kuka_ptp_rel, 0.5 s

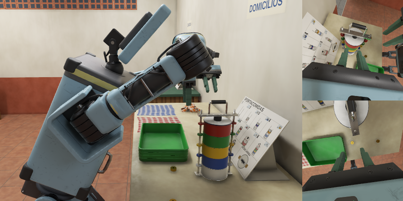R joints 151 13 -95 99 121 -88 84, 402 8 331, 6 0 -100, 0 -100 0, 46. L joints 123 41 -71 89 122 -79 -37, 535 109 356, 0 -69 -73, -100 0 0, 26. Torso joints 411. Base. Camera 189 -928 580, 7 97 -25, 100 -7 0

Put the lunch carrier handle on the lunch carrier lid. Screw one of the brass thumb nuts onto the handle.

R: PTP_REL {A1 -4.68, A2 -1.63, A3 -3.47, A4 9.69, A5 -3.54, A6 8.57, A7 8.22}
L: PTP_REL {A1 -9.67, A2 -0.20, A3 4.18, A4 -1.78, A5 5.03, A6 10.40, A7 -8.26}
